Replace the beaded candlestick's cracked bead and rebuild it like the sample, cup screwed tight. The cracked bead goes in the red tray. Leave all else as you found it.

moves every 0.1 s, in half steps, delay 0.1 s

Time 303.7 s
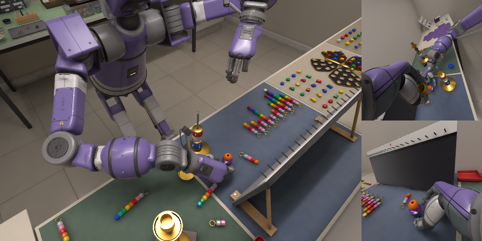C547 R528652344545570555577500437032t515514624i515579626m507543569r490540561e410619337 L536592383500600500536500593022t515472624i523435625m507435625r489457556e564571471

R414448536500500500500t500499500m499501504
R414454553502502501500r500500502
R423454558502502501500
R449462552500502500500e452476504
R475470544500504500500
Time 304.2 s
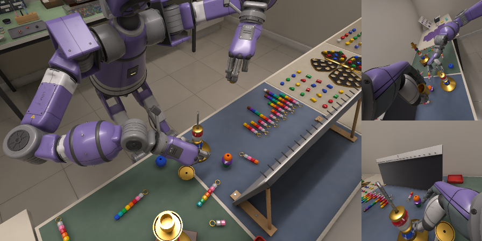C547 R508639353546571554576500435036t515512624i515582626m506544574r490540565e392614338 L536592383500600500536500593022t515472624i523435625m507435625r489457556e564571471

R494484525r500500501
R498494509
hold
hold
R502500501
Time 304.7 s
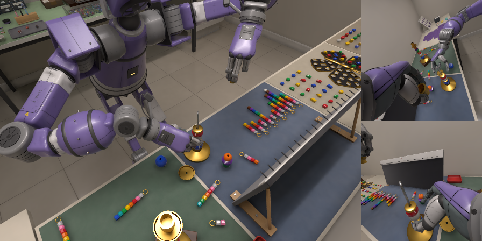C547 R505635359547571553575500434036t515512624i515582626m506544574r490540566e389612338 L536592383500600500536500593022t515472624i523435625m507435625r489457556e564571471

hold
hold
hold
R509514512t500505500i500495500
R519530521
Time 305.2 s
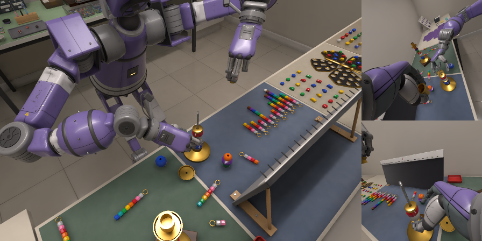C547 R505635359547571553575500434035t515512624i515581626m506544574r490540566e390613338 L536592383500600500536500593022t515472624i523435625m507435625r489457556e564571471

R522534524i500495500
R517528520t500504500i500494500
R511516513t500504500
Rt500504500i500494500
Rt500504500i500494500
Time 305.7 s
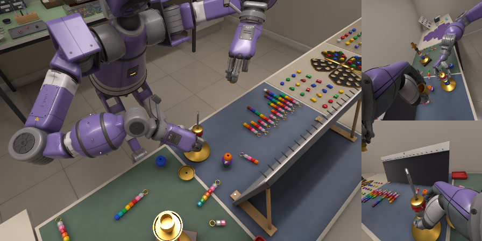C547 R509641364547571553575500434025t515519624i515573626m506544574r490540566e394618339 L536592383500600500536500593022t515472624i523435625m507435625r489457556e564571471

Rt500504500i500494500
Rt500504500i500494500
Rt500504500
Rt500505500i500499499
Rt500504499i500494498r500500499
Rt501508498i501490497m500500498r500500498
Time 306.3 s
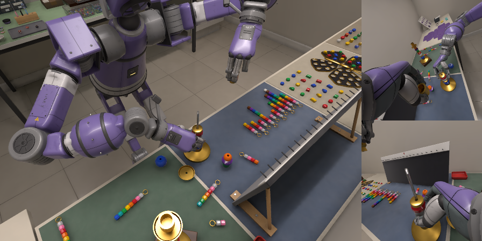C547 R509641364547571553575500434018t515523625i515569626m506544574r490540566e395618339 L536592383500600500536500593022t515472624i523435625m507435625r489457556e564571471

Rt501511497i502485496m500500497r500500497
Ri502487497r500500497
R500496500m500500497r500500497
R500478500m500500497r500500497
R499454502m500500497r500500497
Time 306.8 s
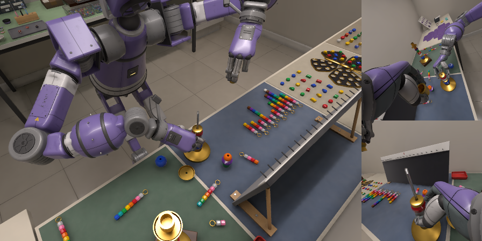C547 R509641364547571553575500434017t515524624i515567625m506544571r490540563e395618339 L536592383500600500536500593022t515472624i523435625m507435625r489457556e564571471

R499428502
R500406500m500500497r500501497e514452481
R500394500500498500500
R500394500
R500410500m500500497r500501498
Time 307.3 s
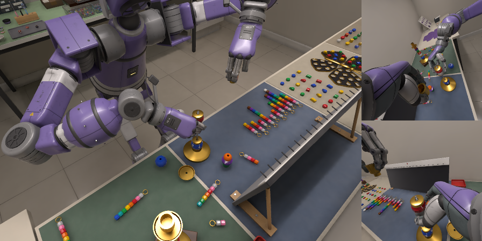C547 R509621364547571553575500434017t515524624i515567625m506544566r490541558e398608335 L536592383500600500536500593022t515472624i523435625m507435625r489457556e564571471

R497424498
R489446482
R478468462m500501499r500501499
R468504442
R461540432
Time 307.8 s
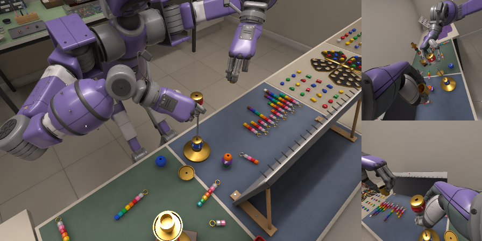C547 R506604358546571553576500435017t515524624i515567625m506545563r490542556e395601333 L536592383500600500536500593022t515472624i523435625m507435625r489457556e564571471

R463570433e435514521
R468584442e445514521
R469590447
R469590447
R469588447
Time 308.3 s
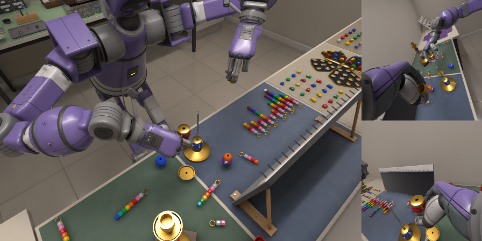C547 R497624342546571554576500435017t515524624i515567625m506545563r490543556e381605339 L536592383500600500536500593022t515472624i523435625m507435625r489457556e564571471

R471592449
R473594453
R476594458
R483590473
R492580487
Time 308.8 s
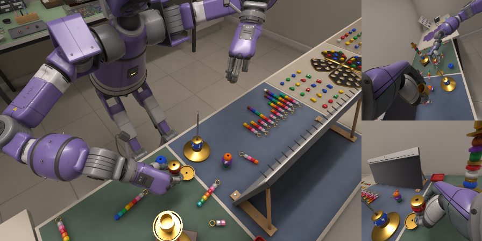C547 R490648329547570554576500435017t515524624i515567625m506545563r490543556e378612343 L536592383500600500536500593022t515472624i523435625m507435625r489457556e564571471

R498554496
R498534499e504506501
R498514499
hold
hold
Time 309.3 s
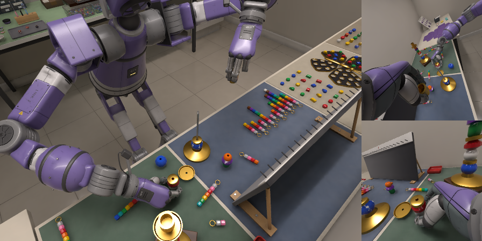C547 R489659329547570554576500435017t515524624i515567625m506545563r490543556e379615343 L536592383500600500536500593022t515472624i523435625m507435625r489457556e564571471

hold
R502500501500496500500t501505499i501494499
R503500500500494500500t501500500i500499500 Li500505499m499505499
Rt500499500i500501500
R500498500500498500500t500499500i500502500
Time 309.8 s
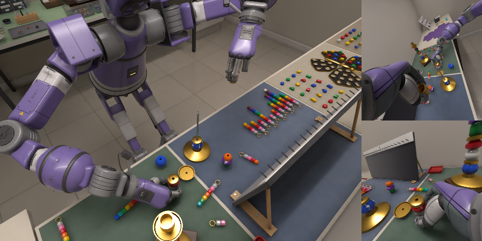C547 R489659329545571555577500436018t515523624i515567626m506545563r490543556e380615343 L536592383500600500536500593022t515472624i524435625m507435625r489457556e564571471

Rt500498500i500502500
R497498498t500498500i500503500
R489486487t500492500i500509500m500499504r500499504
R483470480t500487500i500514500m500499506r500499505
R485450484i500513500m500500506r500499506
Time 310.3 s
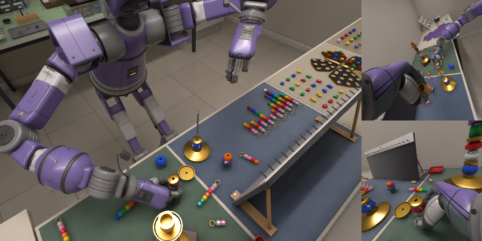C547 R488657327545571555578500437027t515517624i515575626m506544565r490542558e378614343 L536592383500600500536500593022t515472624i524435625m506435625r489457556e564571471

R494438498m500500506r500499506
R521448533m500500505r500499505
R546470566500502500500m500499504
R557482584
R557486591500504500500m500500501r500500501
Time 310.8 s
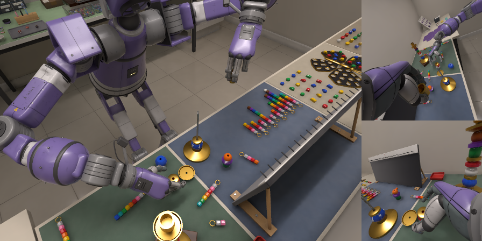C547 R493645335545571554577500436042t515508624i515585626m506544573r490540565e380611341 L536592383500600500536500593022t515472624i524435625m506435625r489457556e564571471

R550492594m500500501
R542498591
R531502573500502500500e530524497
R522502548
R511500526
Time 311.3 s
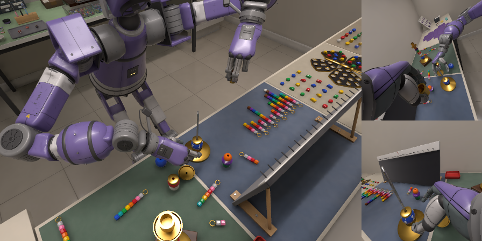C547 R503644355546571553576500435042t515508624i515585626m506543574r490540566e387616340 L536592383500600500536500593022t515472624i524435625m506435625r489457556e564571471

hold
hold
hold
R500502500
hold
R500500500
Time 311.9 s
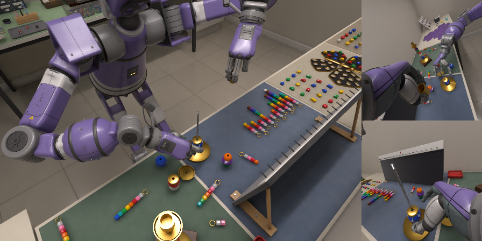C547 R505644359546571553576500434042t515508624i515585626m506543574r490540566e389618340 L536592383500600500536500593022t515472624i524435625m506435625r489457556e564571471

hold
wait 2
R509514512t500505500i500496500
R519530521
R522534524t500505500i500496500
R519528521t500504500i500496500
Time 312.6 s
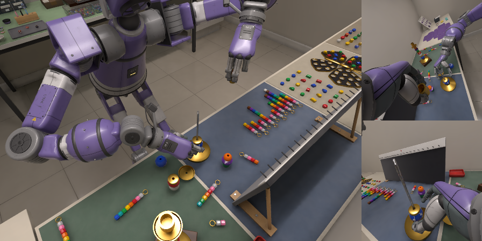C547 R507648361546571553576500435036t515512624i515582626m506543574r490540566e392622341 L536592383500600500536500593022t515472624i524435625m506435625r489457556e564571471

R511516513t500504500i500495500
R504506505i500495500
Rt500504500i500495499
Rt500504500i500494499
Rt500504500i500495500
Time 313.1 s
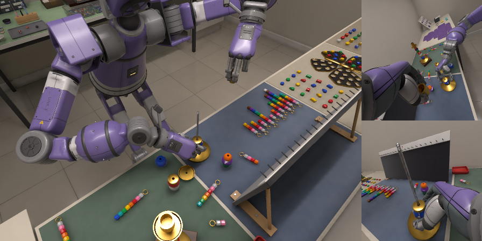C547 R509651364546571553576500435027t515517624i515575625m506543574r490540566e394624342 L536592383500600500536500593022t515472624i524435625m506435625r489457556e564571471

Rt500504500
Rt500504500i500501500
Rt500503499i500497499
Rt500507499i500492498m500500498r500500498
Rt500509499i501488498m500500497r500500497
Rm500500497
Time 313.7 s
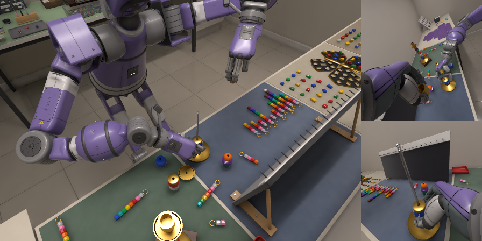C547 R509651364546571553576500435023t515520624i515572625m506543573r490540565e394624342 L536592383500600500536500593022t515472624i524435625m506435625r489457556e564571471

R500496500t501511498i502489498m500500497r500500497
R500480500i501489498m500500497r500500497
R500456500m500500497
R500428500m500500497r500500497
R500408500
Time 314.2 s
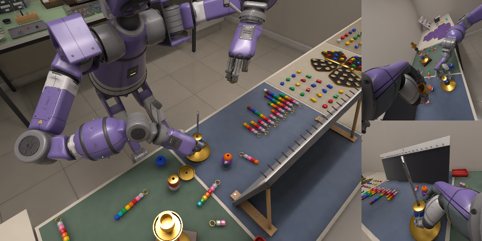C547 R509642364546571553576500434022t515520624i515572625m506543568r490540560e395621340 L536592383500600500536500593022t515472624i524435625m506435625r489457556e564571471

R500398500m500500497r500501497e516450475
R500396500
R500398500m500500497r500501498
R500398500
R500412500
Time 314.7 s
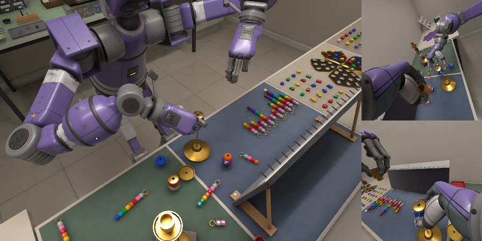C547 R509615364546571553575500434022t515520624i515572625m506544564r490542557e400609334 L536592383500600500536500593022t515472624i524435625m506435625r489457556e564571471

R498426499m500501499r500501499
R489448482
R476466462503502500500
R461494442501506498500
R452524430500510500500e423496518
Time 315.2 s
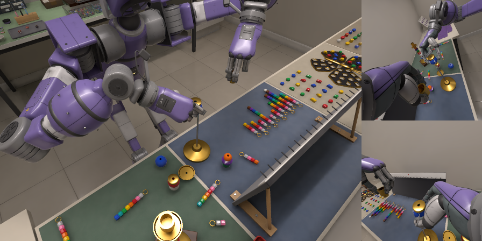C547 R504603356547571553574500433023t515520624i515572625m506544563r490543556e396603334 L536592383500600500536500593022t515472624i524435625m506435625r489457556e564571471

R452550427500518500500e418500524
R452564430500524500500
R453572433500526500500
R453570436500526500500
R455574437500524500500
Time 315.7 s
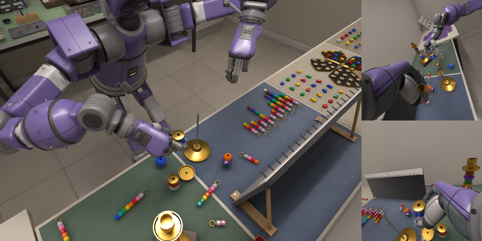C547 R493618339556570544561500421023t515520624i515572625m506544563r490543556e379603339 L536592383500600500536500593022t515472624i524435625m506435625r489457556e564571471

R456574438500522500500
R458578439499514502500
R463580443499508502500
R466586448
R470590456500504500500
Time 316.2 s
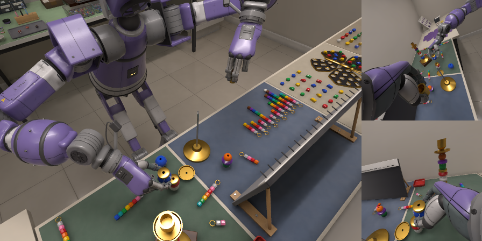C547 R482641321561571535550500413023t515520624i515572625m506544563r490543556e368604346 L536592383500600500536500593022t515472624i524435625m506435625r489457556e564571471

R481588471 Lt500491498i498506498m500505498
R491578486e507518500
R496554495
R498532499
R499514502
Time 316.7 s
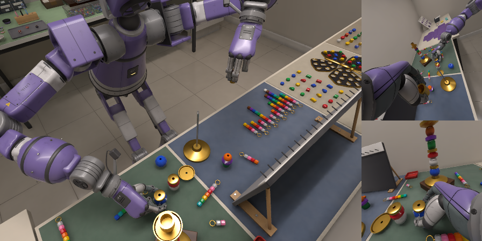C547 R479658317562570535549500413023t515520624i515572625m506544563r490543556e369608347 L536592383500600500536500593022t514473624i523436625m506436625r489457556e564571471

hold
hold
R501500498500496500500t500505499i501494499
R501500498500494500500t500501500i500499500
Rt500499500i500501500
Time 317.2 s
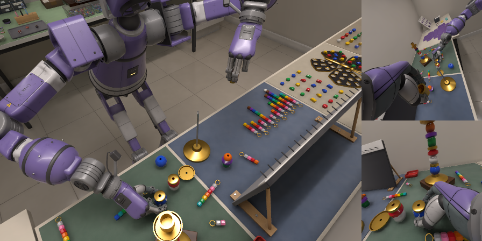C547 R479659317561571536551500414024t515520624i515572625m506544563r490543556e369608347 L536592383500600500536500593022t514473624i523436625m506436625r489457556e564571471

R500500500500498500500t500499500i500502500
Rt500498500i500502500
R498498499t500497500i500503500
R489486494t500492500i500508500m500499504r500499504
R477472491t500491500i500511500m500500506r500499505
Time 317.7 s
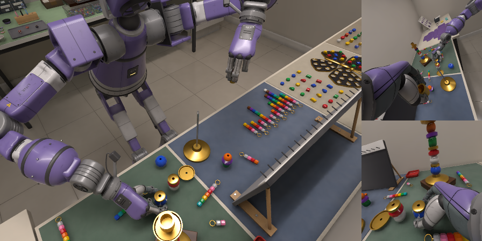C547 R478658317561571536551500414030t515516624i515577625m506544564r490542557e368607347 L536592383500600500536500593022t514473624i523436625m506436625r489457556e564571471

R466452495500496500500m500500506r500499506
R466442510500492500500m500500506r500499505
R480450537500486500500m500500505r500499505
R497470565500480500500m500500504
R504498575500474500500
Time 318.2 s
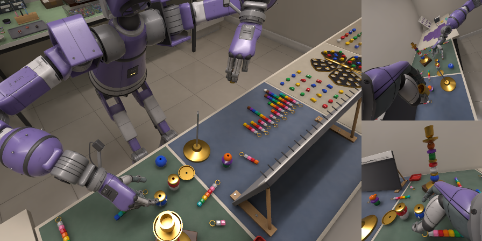C547 R472646321558571541558500418041t515508624i515585625m506544572r490541565e363599349 L536592383500600500536500593022t514473624i523436625m506436625r489457556e564571471

R507516575502468501500
R507524575502466501500
R507524575501468498500
R506520556501476498500
R504514538500484500500
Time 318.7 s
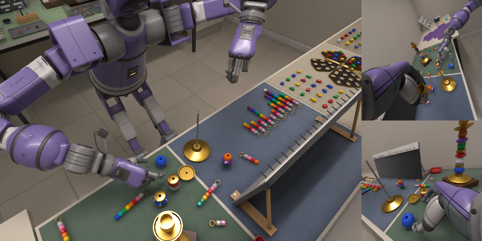C547 R473651343544570556579500438041t515508624i515585625m506544574r490540566e363601350 L536592383500600500536500593022t514473624i523436625m506436625r489457556e564571471

R501506518500492500500
hold
hold
R500500500
hold
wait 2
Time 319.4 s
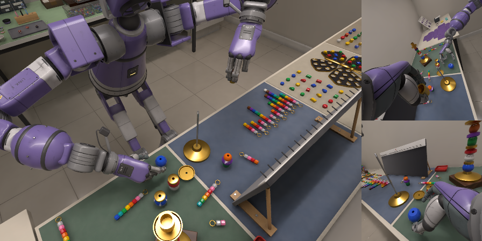C547 R473652345542570557581500441041t515508624i515585625m506544574r490540566e363601350 L536592383500600500536500593022t514473624i523436625m506436625r489457556e564571471

R509516512t500505500i500494500
R518530523
R520532527t500505500 Li500504499
R516526522t500504500i500495500
R511516513t500503500i500495500
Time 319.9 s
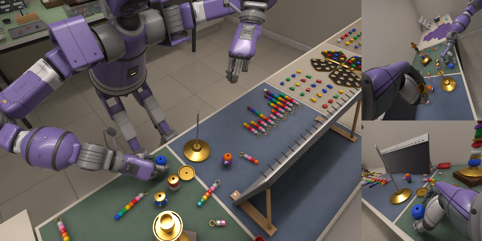C547 R477658350542570557581500441033t515514624i515579625m506544574r490540566e366606349 L536592383500600500536500593022t514472624i524436625m506436625r489457556e564571471

Rt500503500i500495500
Rt500504500i500495500
Rt500504500i500495500
Rt500504500i500495500
Rt500504500i500495500
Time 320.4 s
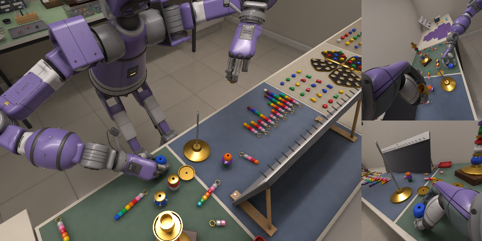C547 R477659351542570557581500441025t515518624i515572625m506544574r490540566e366607349 L536592383500600500536500593022t514472624i524436625m506436625r489457556e564571471

Rt500502500i500498500
Rt501506499i501494499m500500499r500500499
Rt501511498i502490497m500500497r500500497
Ri502489497
Rt501512498i501488498m500500497r500500497
R500496500m500500497r500500497
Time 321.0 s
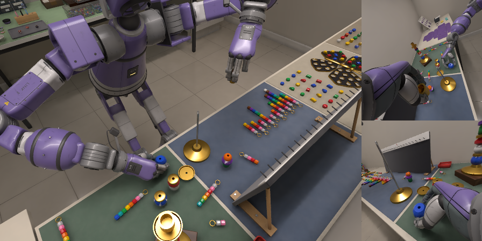C547 R477659351542570557581500441023t515520624i516571625m506544571r490541563e366607349 L536592383500600500536500593022t514472624i524436625m506436625r489457556e564571471

R500480500m500500497
R502458501m500500497r500500497
R508432503
R517414507m500500497r500501497
R529408511500502500500e513480485
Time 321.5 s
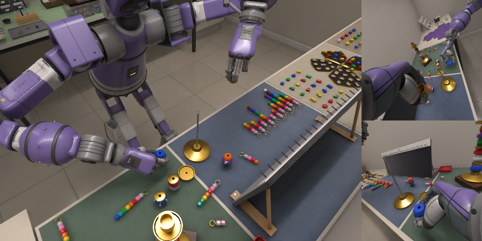C547 R479645351542571557581500441023t515520624i515571626m506544566r490541558e365603348 L536592383500600500536500593022t514472624i524436625m506436625r489457556e564571471

R538408516500504500500
R544406518500506500500m500501498r500501498
R544408518500506500500
R544408518500506500500
R544412518
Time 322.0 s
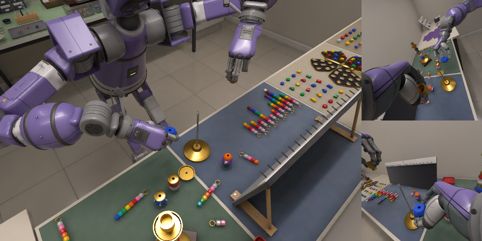C547 R490621356544571555578500437023t515520624i515571626m506545563r490542556e375602341 L536592383500600500536500593022t514472624i524436625m506436625r489457556e564571471

R546412519501504498500
R547418520501506498500
R553446522 Lt502490498i499505499
R557476524
R552498521e565502486
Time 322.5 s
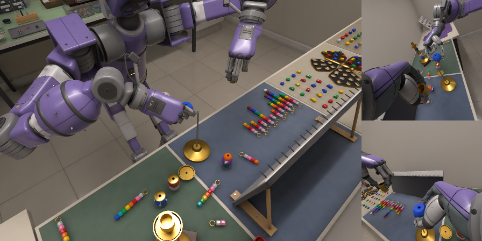C547 R503604362546571554576500435023t515520624i515571626m506545563r490542556e395602334 L536592383500600500536500593022t515472624i524436625m506436625r489457556e564571471

R541504515
R521504508
R506502502
hold
hold
hold
